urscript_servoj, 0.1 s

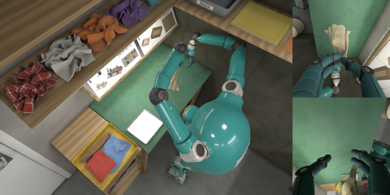R joints 73 92 -71 89 -60 75 13, 441 -418 164, 1 34 -94, -100 7 2, 49, tips 0 -34 146, 12 33 147, -12 32 147. L joints 132 23 -78 74 -68 73 86, 421 -195 403, 23 -34 -91, 97 11 20, 0, tips 0 6 143, 12 -7 145, -12 -6 145. Torso joints 479. Base. Camera 41 615 1422, 30 -41 -86, -79 -62 1
servoj([1.2715, 1.6079, -1.2469, 1.5493, -1.0443, 1.3095, 0.2314]) # right
rq_move(156) # right
set_thumb([0.000, -0.034, 0.146]) # right
set_index([0.012, 0.033, 0.147]) # right
set_middle([-0.012, 0.032, 0.147]) # right
servoj([2.2985, 0.4014, -1.3600, 1.2944, -1.1870, 1.2773, 1.5092]) # left
rq_move(255) # left
set_thumb([0.000, 0.006, 0.143]) # left
set_index([0.012, -0.007, 0.145]) # left
set_middle([-0.012, -0.006, 0.145]) # left
set_torso([0.479])
set_base([0.000, 0.000, 0.0000])

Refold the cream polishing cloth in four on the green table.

servoj([1.2671, 1.6039, -1.2439, 1.5417, -1.0286, 1.3173, 0.2119]) # right
set_thumb([0.000, -0.033, 0.146]) # right
servoj([2.2810, 0.4149, -1.3437, 1.3046, -1.1805, 1.2792, 1.4462]) # left
set_thumb([0.000, -0.007, 0.136]) # left
set_index([0.012, 0.004, 0.140]) # left
set_middle([-0.012, 0.004, 0.140]) # left
set_base([0.000, 0.000, 0.0001])
